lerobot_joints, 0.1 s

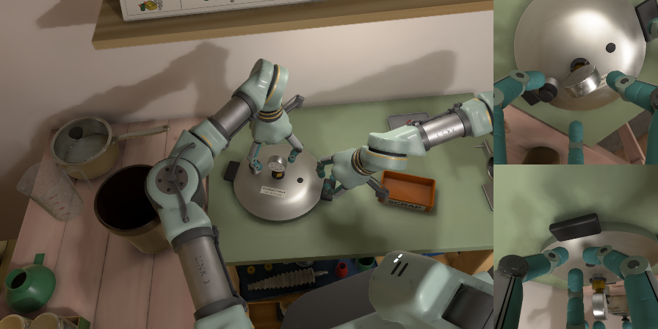R joints 99 40 -106 126 -137 71 160, 492 -95 64, 42 29 -86, -15 96 25, 19, tips 0 -18 147, 15 9 147, -15 9 147. L joints 100 9 -92 69 -118 113 -104, 570 17 128, 0 0 -100, -60 -80 0, 73, tips 0 45 147, 39 -22 146, -39 -22 147. Torso joints 247. Base. Camera -18 187 962, 57 -10 -82, -31 -95 -10
{"right_j1.pos": 99.1, "right_j2.pos": 40.2, "right_j3.pos": -106.0, "right_j4.pos": 126.2, "right_j5.pos": -136.9, "right_j6.pos": 70.7, "right_j7.pos": 160.3, "right_grip.pos": 13, "right_thumb_x.pos": 0.0, "right_thumb_y.pos": -17.6, "right_thumb_z.pos": 146.8, "right_index_x.pos": 15.1, "right_index_y.pos": 8.6, "right_index_z.pos": 146.6, "right_middle_x.pos": -15.1, "right_middle_y.pos": 8.6, "right_middle_z.pos": 146.7, "left_j1.pos": 99.6, "left_j2.pos": 8.9, "left_j3.pos": -92.4, "left_j4.pos": 68.9, "left_j5.pos": -118.0, "left_j6.pos": 113.1, "left_j7.pos": -103.8, "left_grip.pos": 52, "left_thumb_x.pos": 0.0, "left_thumb_y.pos": 44.6, "left_thumb_z.pos": 146.7, "left_index_x.pos": 38.7, "left_index_y.pos": -22.3, "left_index_z.pos": 146.3, "left_middle_x.pos": -38.9, "left_middle_y.pos": -22.2, "left_middle_z.pos": 146.5, "t1.pos": 246.9, "forward.pos": 0.0, "left.pos": 0.0, "turn_left.pos": 0.0}

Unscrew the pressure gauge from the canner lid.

{"right_j1.pos": 96.4, "right_j2.pos": 41.4, "right_j3.pos": -106.1, "right_j4.pos": 127.6, "right_j5.pos": -142.7, "right_j6.pos": 69.4, "right_j7.pos": 163.1, "right_grip.pos": 13, "right_thumb_x.pos": 0.0, "right_thumb_y.pos": -17.8, "right_thumb_z.pos": 146.1, "right_index_x.pos": 14.8, "right_index_y.pos": 9.0, "right_index_z.pos": 146.8, "right_middle_x.pos": -14.8, "right_middle_y.pos": 9.0, "right_middle_z.pos": 146.8, "left_j1.pos": 97.0, "left_j2.pos": 9.2, "left_j3.pos": -92.6, "left_j4.pos": 69.8, "left_j5.pos": -119.0, "left_j6.pos": 110.8, "left_j7.pos": -102.1, "left_grip.pos": 52, "left_thumb_x.pos": 0.0, "left_thumb_y.pos": 44.2, "left_thumb_z.pos": 146.4, "left_index_x.pos": 39.2, "left_index_y.pos": -22.4, "left_index_z.pos": 146.5, "left_middle_x.pos": -39.3, "left_middle_y.pos": -22.1, "left_middle_z.pos": 146.7, "t1.pos": 247.1, "forward.pos": 0.0, "left.pos": 0.1, "turn_left.pos": 0.0}
